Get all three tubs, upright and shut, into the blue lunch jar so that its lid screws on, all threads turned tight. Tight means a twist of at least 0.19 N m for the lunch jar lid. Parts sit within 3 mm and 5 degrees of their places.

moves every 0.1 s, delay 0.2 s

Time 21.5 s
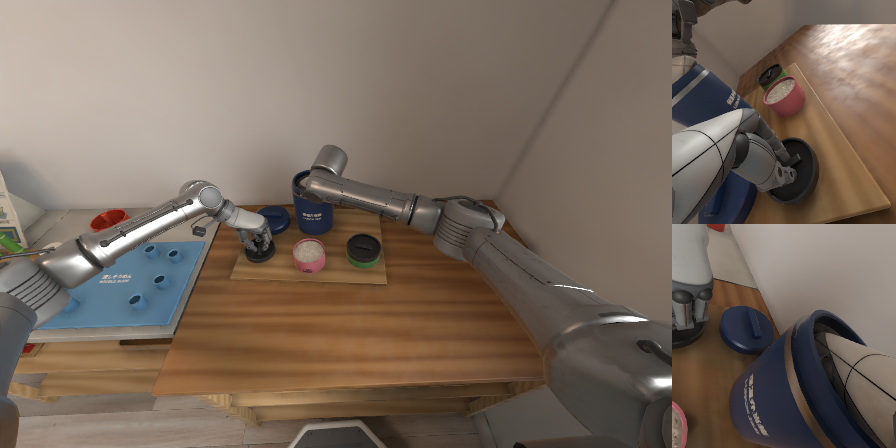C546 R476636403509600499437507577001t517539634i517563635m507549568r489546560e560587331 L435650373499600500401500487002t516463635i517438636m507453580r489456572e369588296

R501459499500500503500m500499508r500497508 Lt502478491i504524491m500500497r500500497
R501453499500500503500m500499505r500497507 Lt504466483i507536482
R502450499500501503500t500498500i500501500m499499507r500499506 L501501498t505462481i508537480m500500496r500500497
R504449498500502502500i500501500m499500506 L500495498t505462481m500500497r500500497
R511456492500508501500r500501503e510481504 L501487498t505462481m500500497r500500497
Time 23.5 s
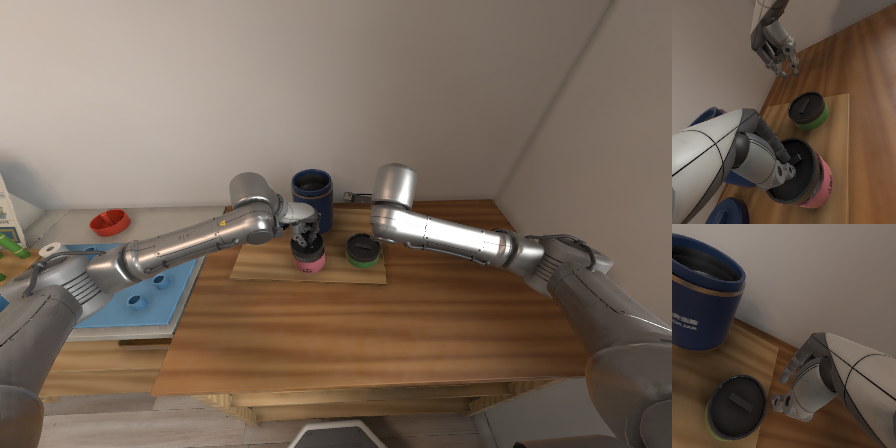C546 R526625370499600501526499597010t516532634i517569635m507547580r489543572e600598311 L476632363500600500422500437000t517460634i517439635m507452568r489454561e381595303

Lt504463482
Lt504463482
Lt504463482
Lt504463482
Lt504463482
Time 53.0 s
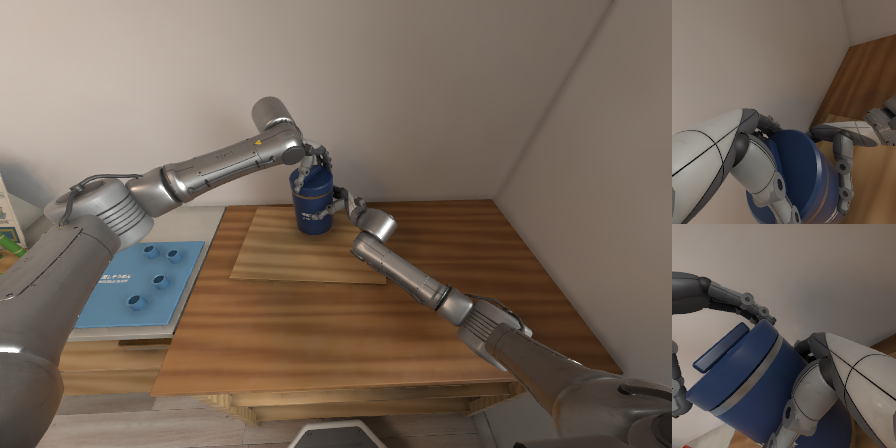C546 R480628403404521519519501598104t508482629i525619631m506618633r489617630e573628297 L479607402499600500435499424104t507522628i525383632m506380631r488382628e399568323

Rt497512502 L496502496500543500500t498469508
Rt497511502 L496502497500543500500t498469508
Rt497511502m500492501 L496502497499543500500t498473507i498516504m500509501r500504501
Rt497512502 L496502498499538500500t499489504i499507502m500504501r500502501
Rt497512502 L497501498499531500500t500501500i500499500m500499500r500499500
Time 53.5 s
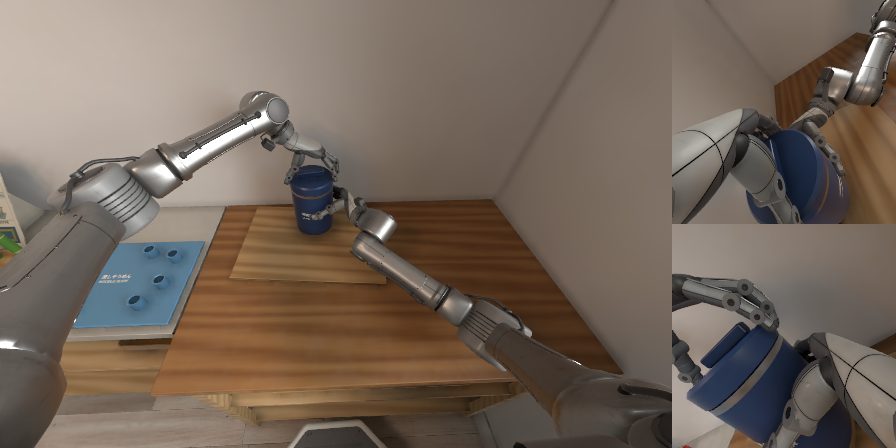C546 R480628404404521519519501598104t508482629i525619631m506618633r489617630e573628297 L477607401499600501401499490104t507522628i525383632m506380631r489382628e409564328

Rt497512502 L498500498500519500500
Rt497511502 L499499498t500500499i500499499m500499499r500499499
Rt497511502 L499498498500502500500t500500499m500499499r500499499
Rt497511502 Lt500501497i500498498m500498498r500497498
Rt497511502 L500498498500491500500t500504494i500492494m500493495r500492495
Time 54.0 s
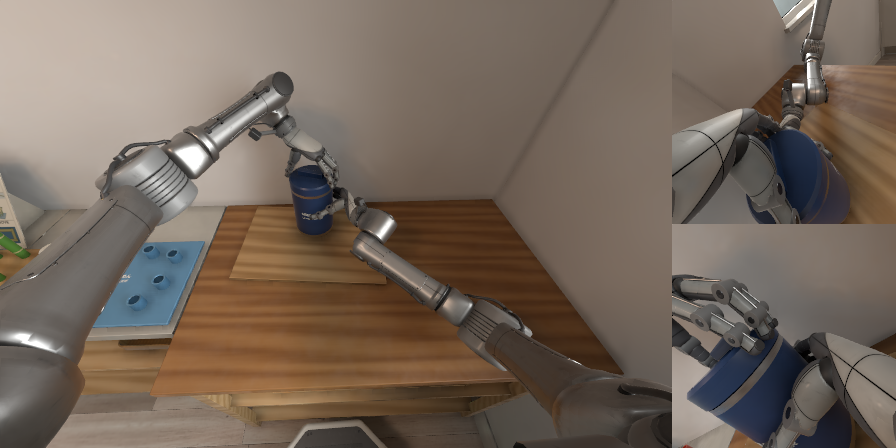C546 R480628403404521519519501598104t508482629i525619631m506618632r489617630e573628297 L476607401500600500404500527104t507524627i525381631m506379630r488381628e420560330

Rt497511502i499491503 L502498498500478500500t499510491i500484488m500487490r500490492
Rt497511502 L503498498500465500500t499514489m500488491r500487490
Rt497511502 L505498498500456500500t498517489r500490492e459510487
Rt497511502i500491503 L506498499501452500500t498519489i499497498e463505487
Rt497510502 L507498499501450500500t498520490e473504489
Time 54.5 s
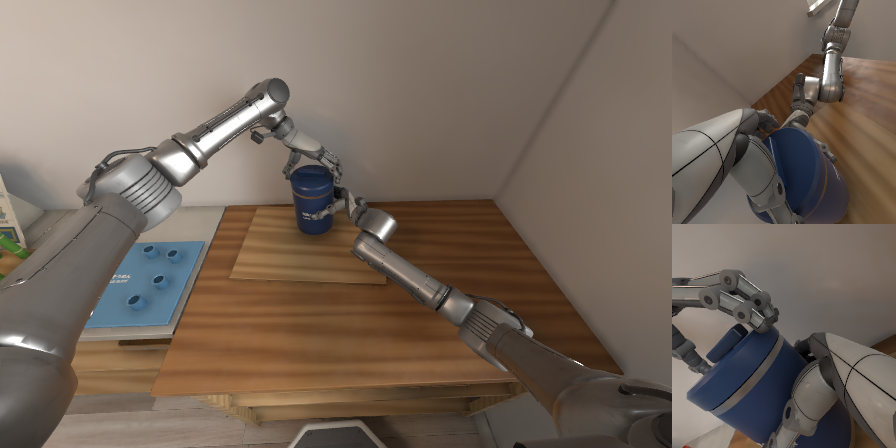C546 R480628403404521519519501598104t508482629i525619631m506618632r489617630e574628297 L476607401499600500400499500104t508516626i525367620m506367621r488370620e411563328

Rt497510502 L507498500501450499500e485507493
Rt497510502 L506498501501450499500t499514490e497510497
Rt497510502m500493502 L504499502501450500500t499508493
Rt497510502 L502499503501450500500t499505496
Rt497509502i500492503 L501499504502450500500t500503498
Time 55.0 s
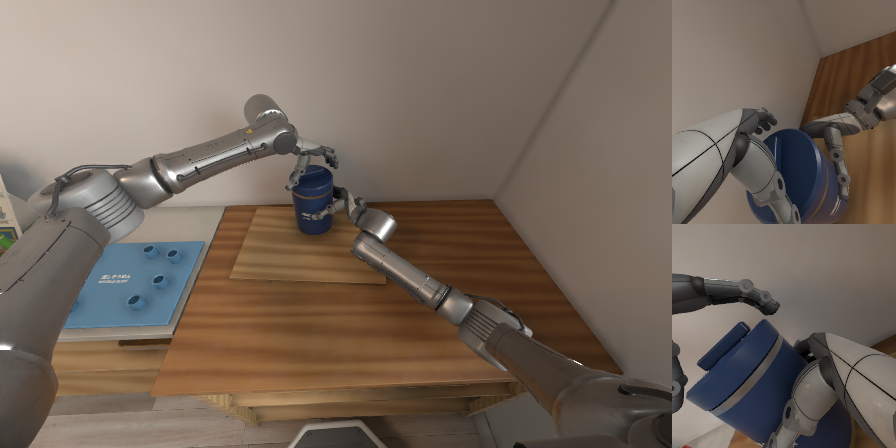C546 R480628403404521519519501598104t508482629i525619631m506618632r489617630e573628297 L479607402500600499435499424104t506532620i525364618m506364619r488364615e398566323

Rt497509501m500493501 L501499503501450501500t500499501m500501501r500501501
Rt497508501m500494501 L501499502501456501500t500496505i500504504m500504504r500504504
Rt497507501i500493502 L500499502501465501500t501492508i500507507m500507507r500508507
Rt497508501i500492502 L499500501501478501500t501489507i500510508m500510508r500510508e523499506
Rt497509502 Lt501488506i500511508m500511508r500511508
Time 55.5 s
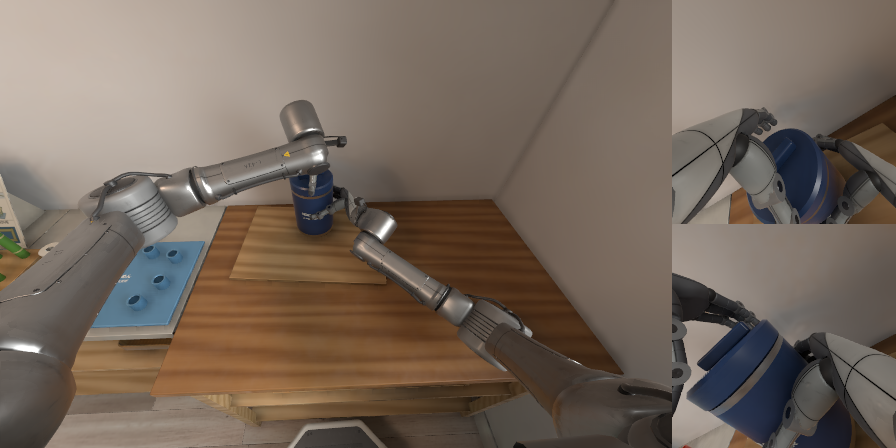C546 R480628403404521519519501598104t508482629i525619631m506618633r489617630e573628297 L479607404501600500521499402104t506533621i524366620m506367621r488366617e413571327

Rt497511502i500491503m500493501 L499500498t501490504i500511507m500511507r500511507
Rt497515503i500489504m500491501 L499500498t500499502i500511507m500511507r500511507
Rt497515503 L499501499t499508495i500511506m500501500r500511505
Rt497514502 Lt499497501i500505501m500504500r500502500
Rt497513502i499490503m500492501 Lt499480507i500512502m500508500r501505501
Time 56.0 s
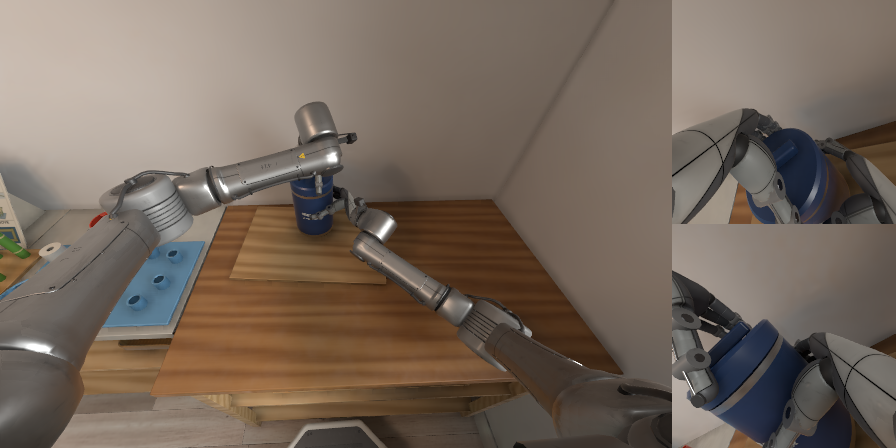C546 R480628403404521519519501598104t508482629i525619631m506618633r489617630e573628297 L479607405500600501533501406104t507524627i525381632m506379633r488382629e415571328

Rt497511502m500493501 Lt499465511i499519503m500512502r501506501
Rt497510502i499491503 Lt498467509i499520504m500513502
Rt497509502i500491503 L501500498499508500500t498467508i499520504m500513502
Rt497509502 L501501498500519500500t498468508
Rt497509501 L501501496500531499500t498468508
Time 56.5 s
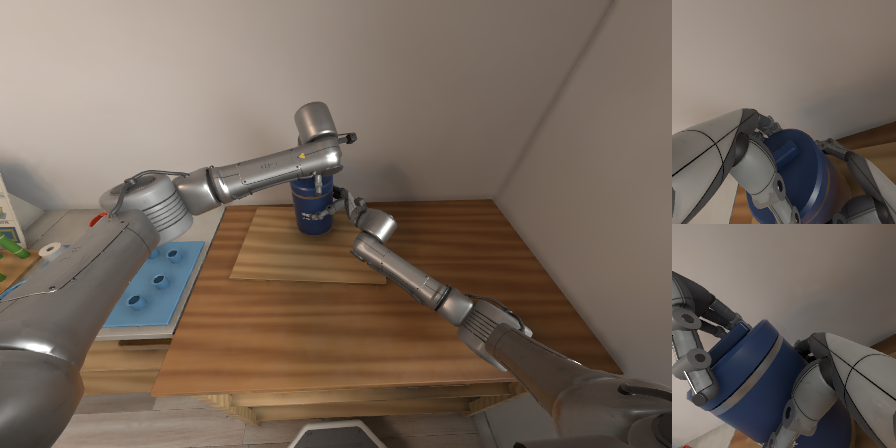C546 R480628403404521519519501598104t508482629i525619631m506618633r489617630e573628297 L479607405500600500533500406104t507523628i525384632m507381631r488383629e415571328

Rt497509501i500492502 L501501495500540499500t498468508
Rt497508501m500494501 L501501495500544499500t498469508i498520504e471495492
Rt497510502i500491503m500493501 L500501494500545499500t498469508
Rt497515503i500488504m500491502 L500501494499545500500t498469508
Rt497518503i499487504m500490501r500496501 L499501494499545500500t498469508
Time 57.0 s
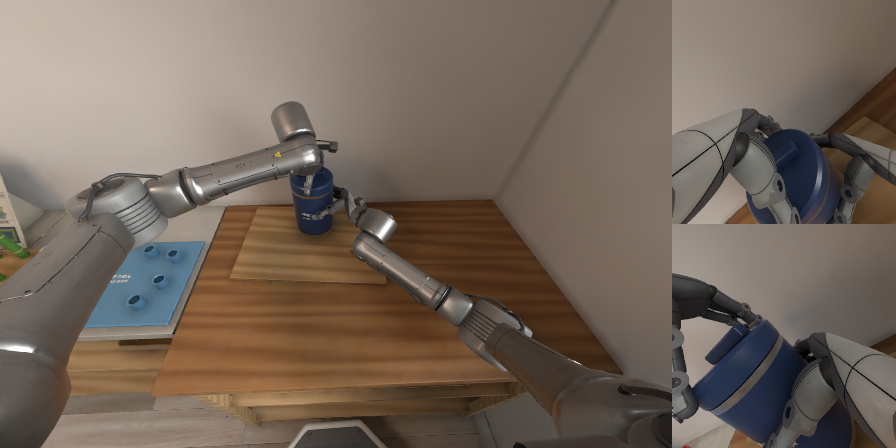C546 R480628404404521519519501598104t508482629i525619631m506619632r489617630e573628297 L479607404499600501472500404104t507523628i525384632m507381631r488383629e401569324

Rt497517503m500490502 L499501495499545499500t497469508
Rt497515503i500488504m500491502 L498501495499544499500t497469508
Rt497514503i500489504r501497501 L498501495499544500500t497469508
Rt497513502m500491501 L498501495499544500500t497474507i499517504m500511502r500505501
Rt497512502i500490503m500492501 L498501496499539500500t499489504i500507502m500504501r500502501
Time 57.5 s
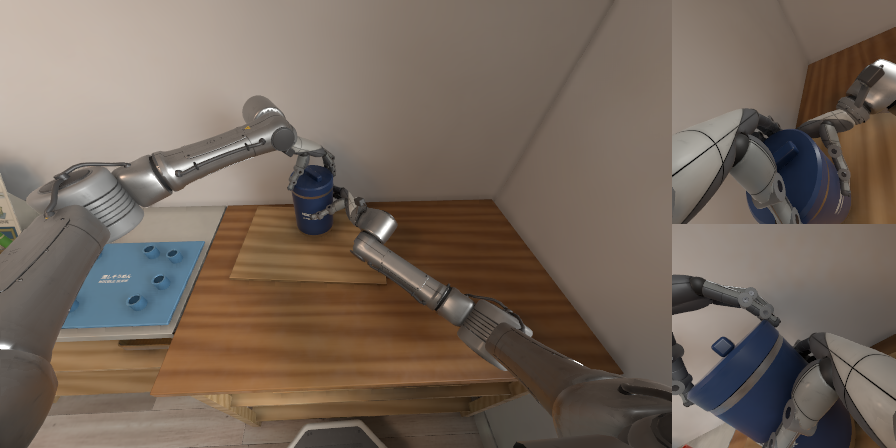C546 R480628403404521519519501598104t508482629i525619631m506618633r489617630e573628297 L478607402500600501412500452104t507523627i525384632m506381632r488384629e400564325

Rt497509501i500492502m500493501 L498501496499532500500t500499500i500499500m500499500r500499500
Rt497508501m500494501 L498499497499520501500t500500501i500499499m500499499
Rt497508501 L499498497i500499499m500498499r500498499
Rt497511502i499491503m500493501 L499497497t500501499i500499499m500499499
Rt497515503i499489503m500492501r500497501 Lt500502497i500498499m500498498r500497498
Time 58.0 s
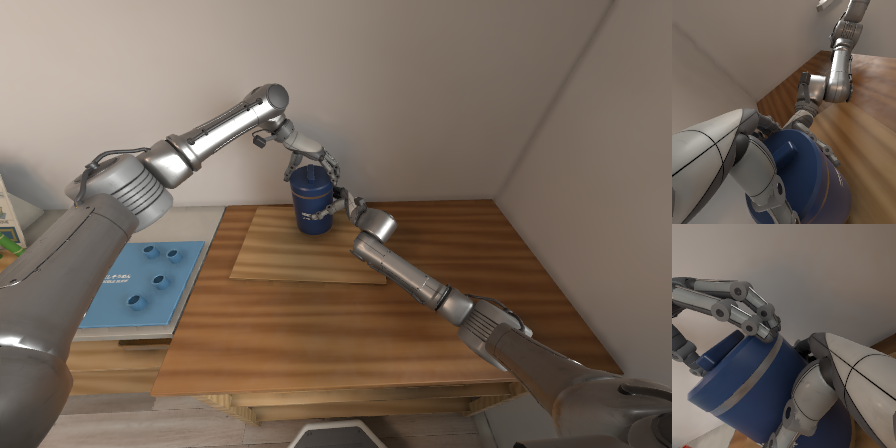C546 R480628403404521519519501598104t508482629i525618631m507618633r490617630e573628297 L477608401501600501400501503104t507524627i525383631m506380631r488383629e410562328

Rt497516503i499489504m500491501 Lt500505493i500491494m500493495r501493495
Rt497515503 L499498499t499510491i500485489m500489491r501490493
Rt497514503 Lt499514488i500486490m500489491r501488491
Rt497512502i500489503m500492501 Lt499513488m500491493
Rt497511502i500490503 Lt499506495i500496497r500492494
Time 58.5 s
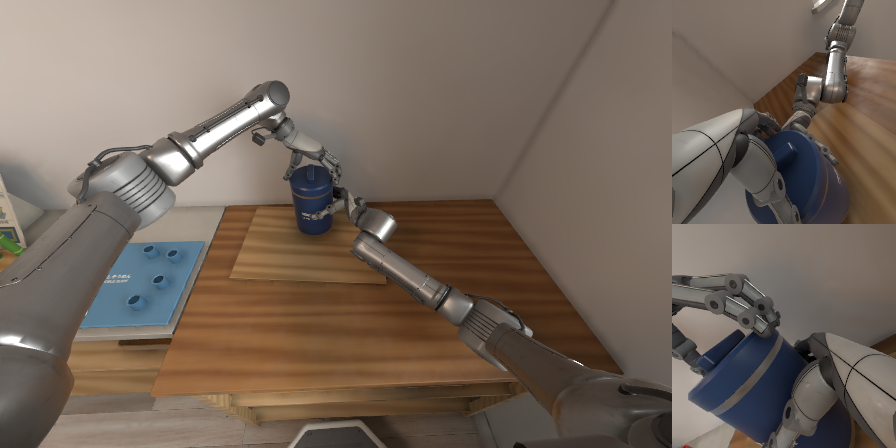C546 R480628403404521519519501598104t508482629i525619631m506618633r489617630e573628297 L477607401500600500400500504104t507530622i525371623m506371624r489373623e411562328

Rt497509501i500492502m500493501 Lt500502499
Rt497509501 L501499498500491500500t500499500
Rt497509502i500492503 L502499499500478500500t500498501
Rt497512502i500490503m500492501 L502499500500464500500t500498501
Rt497516503i500488504m499491502 L502500500501455500500t500499501
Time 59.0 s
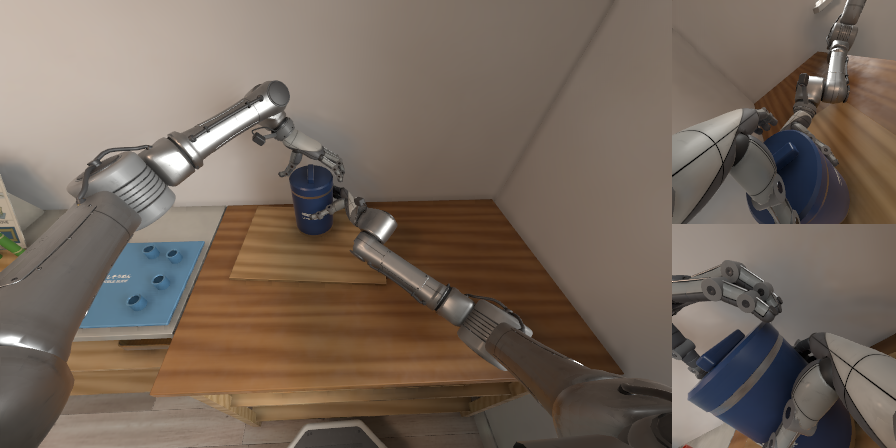C546 R480628403404521519519501598104t508482629i525619631m507618633r489617630e573628297 L477607401500600500400500500104t506537616i525364618m506364619r489364615e409562328

Rt497515503 L503499500501450500500
Rt497514503i500489504 L504499500501449500500t500499501i500500501m500501501r500502501
Rt497512502i500490503 L504499501501455499500t500497504i500504504m500504504r500506504
Rt497511502m500492501 L503500502501463499500t501492507i500507506m500508506r500509507
Rt497509502i500492503m500493501 L502500501501477500500t501489507i500510508m500510508r500510508e507503502
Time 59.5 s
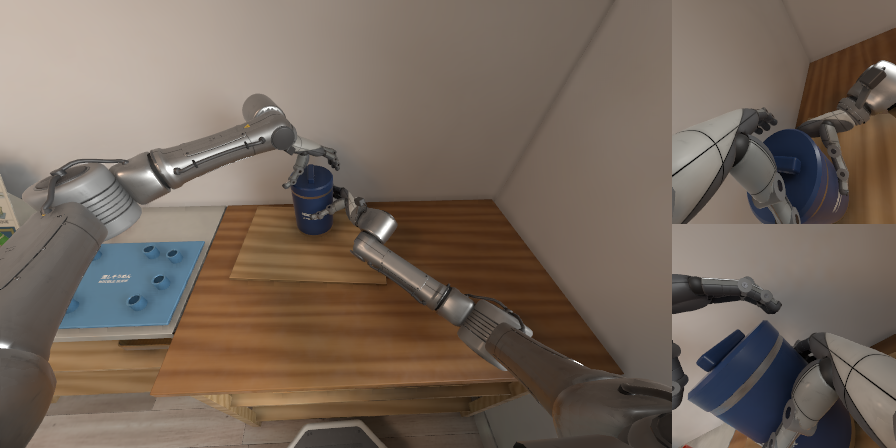C546 R480628403404521519519501598104t508482629i525619632m506618633r489617630e573628297 L479607402499600499434499425104t506534619i525364619m506364619r489364616e397565323

Rt498508501m500494501 L500500500t501488506i500511508m500511508r500511508
Rt498508501r500498500 L499501499t501491504i500511508m500511508r500511507
Rt498507501i500493502m500495501 Lt500498502i500511507m500511507r500511507
Rt498506501 L500501499t499508496i500511506m501500500r500511504
Rt498508502m500494501r500499500 Lt499498501i500508502m500504500r500502501
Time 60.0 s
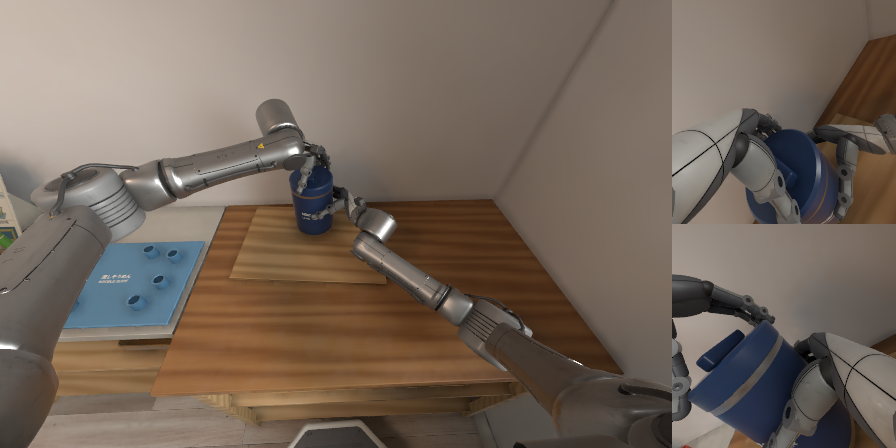C546 R480628403404521519519501598104t508482629i525619632m506618633r489617630e573628297 L479607403500600500457500410104t507522627i525378630m506378630r489379627e398565324

Rt498510502i500492503 Lt498482506i499515503m500507500r500505501
Rt498512503i500491503m500493501 Lt499466510i499522504m500512502r500505501
Rt498511502 Lt498467509i499523504r500507502
Rt498510502i499491503m500494501 L499502497500506500500t498467507i499522504m500513502
Rt498509502i499492503 L499502497500513500500t498467507
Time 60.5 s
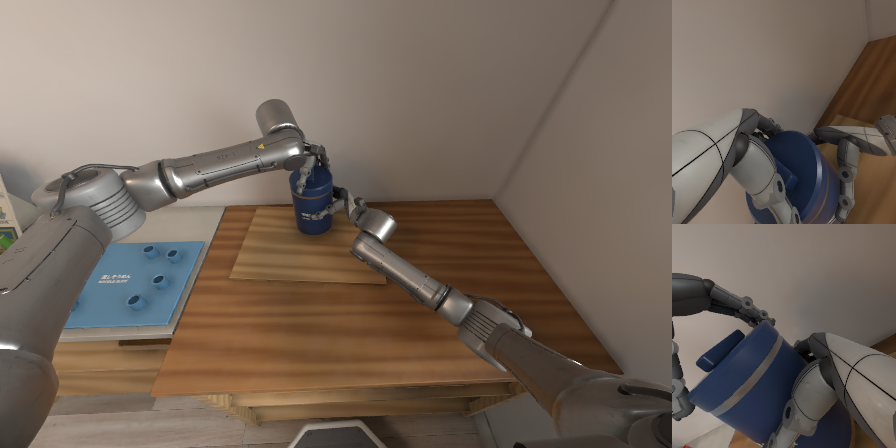C546 R480628403404521519519501598104t508482629i525619632m506618633r489617629e573628297 L479607403500600501456500410104t507522628i525384633m506381631r488383629e399565324

Rt498509502 L498503497500521500500t498467507
Rt498508501i500493502 L498504496500526500500t498467507
Rt498507501m500495501 L498505496499526499500t498467508i498520504
Rt498506501i500494502 L498506496499523499500t498467508r501507502
Rt498508502i500493503m500494501 L498507497499520500500t498466508m500511502
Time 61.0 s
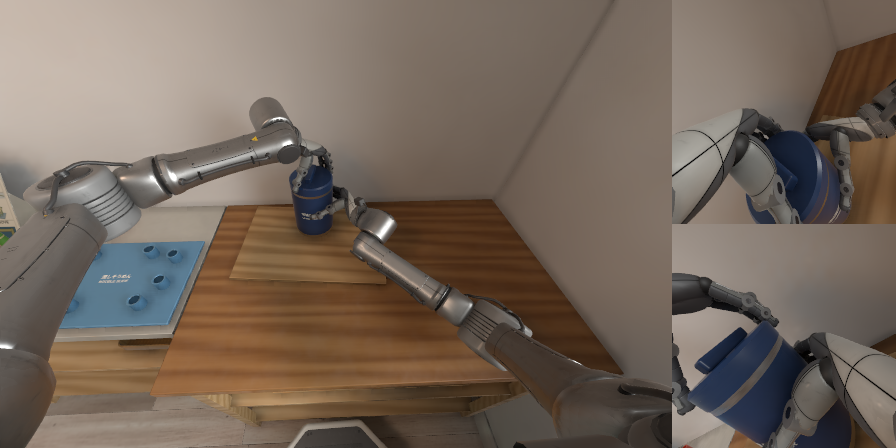C546 R480628404404521519519501598104t508482629i525619631m506618633r489617629e573628297 L479607402499600501431500427104t507522628i526386633m507383632r488384630e397563324

Rt498512503i500491503m500493501 L498508497499518500500t498466508
Rt498511502 L498508497499517500500t498466508
Rt498510502i500491503 L497508497499516500500t498466508
Rt498508502i500492503m500494501r500499500 L497508498499516500500t498466508
Rt498508501 L497508498499516500500t498466508
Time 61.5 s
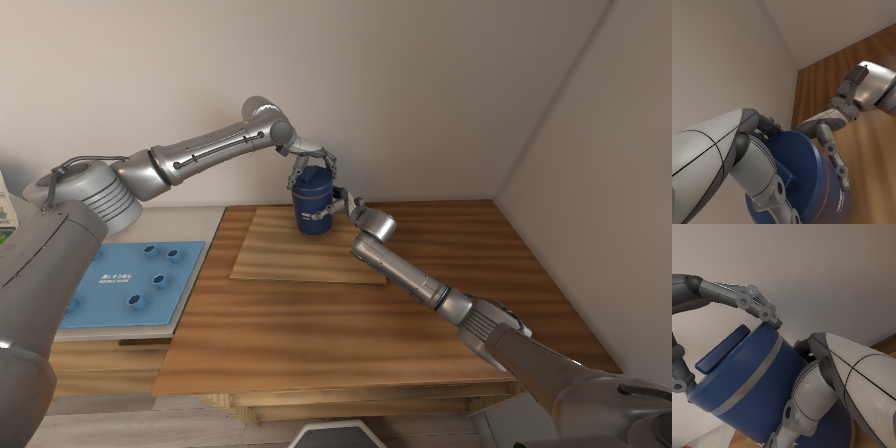C546 R480628404404521519519501598104t508482629i525619631m506619633r489617629e573628298 L479608402500600501412501453104t507523627i525386633m506383632r489385630e399563325

Rt498507501i500492502 L498508498499512500500t498466508
Rt498506501i500493502m500495501r500500499 L499508498499507500500t497466508
Rt498506501m500494501 Lt497466508
Rt498509502i500491503m500493501 Lt497465508
Rt498511502i500490503m500492501 Lt497471508i500516504m501508502r501505501
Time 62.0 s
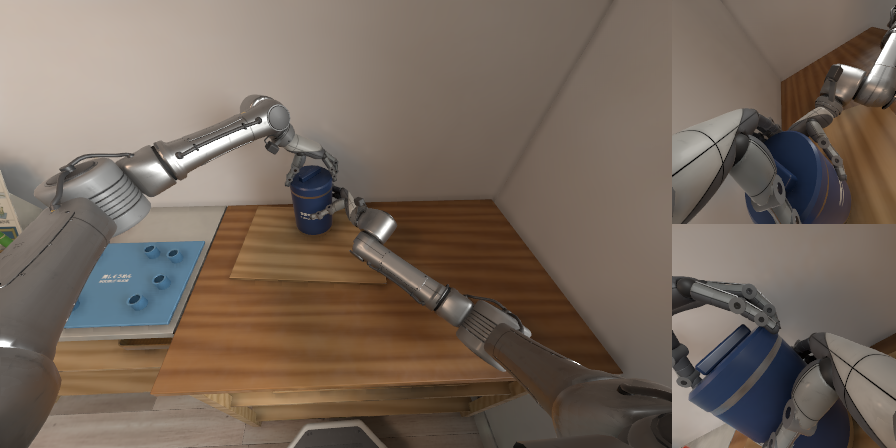C546 R480628404404521519520501598104t508483629i525619631m506619633r489617628e573628297 L478608402500600501405500468104t507523627i524386633m506383632r488385630e401562326

Rt497511502 L499506498t499488504i500507502m500503501r500502501
Rt498509502i500492503m500493501 L499504498t500501500i500499500m500499500r500499500
Rt499503501i500497502m500497501 L499502499
R500499499t500499500i500501500m500501500 L500500499t500501499i500500499m500499499r500499499
R500499499t500500499i500500499r500501499 Lt500501499i500500499
R500499499t500499499i500500499m500501499r500502499 Lt500502498i500499499m500498498r500498498
Ri500501499m500501499 Lt500505495i500492495m500493495r501493495
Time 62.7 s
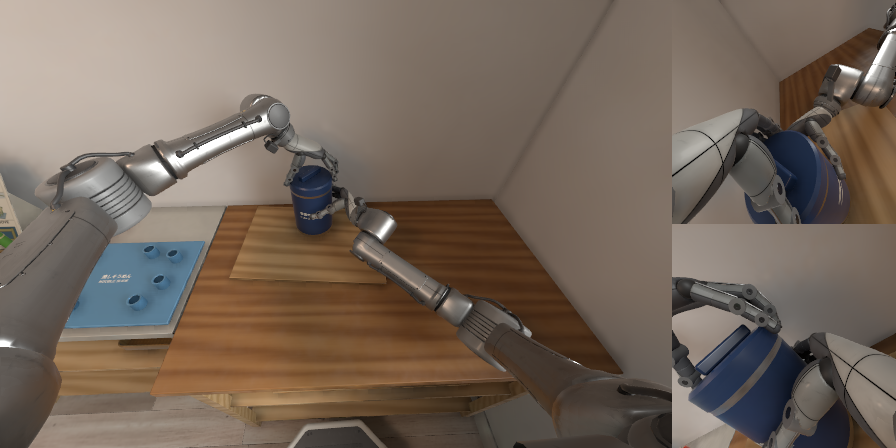C546 R480628404404521519520501598104t508482629i525620631m506619633r489617628e573628297 L478608401500600500405500469104t507525626i524384632m505382631r488384630e402562326

Rt500498499i500503498m500503498r500503498 L500498498t499510491i500484489m501486490r501486491
Rt499494498i500506496m500507495r500507496 Lt499513490i501483488m501486490r501484489
Rt499490496i500509494m500509493r500509494 Lt498517487m501490493
R502499499t499489494i500510492m500510491r500512492 Lt499514488r500493494
R504499498t499491493i500511491m501510491r500511491 Lt500507493
